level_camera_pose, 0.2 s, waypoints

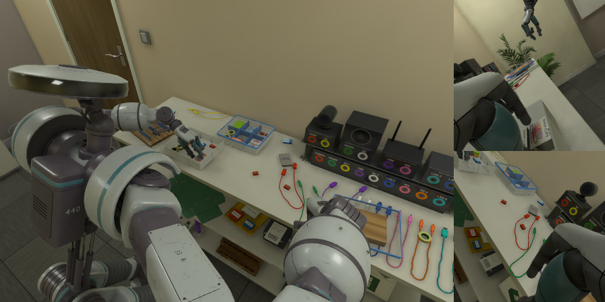R 239 779 510, 1 100 0, 10 0 100, 19, tips 21 31 153, 23 86 155, 9 55 93. L -192 905 1028, 32 92 -23, -76 39 52, 25, tips 21 -27 153, 22 -90 155, 9 -54 93. Base. Camera 943, -3 65 76, 100 5 0
R560695377501600500510500600019t500500500i500500500m500500500 L452726507532592477424539552025t500500500i500500500m500500500 B500500500

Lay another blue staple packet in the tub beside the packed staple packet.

Ri499500500 L452725507532592477424539552025 B499500500
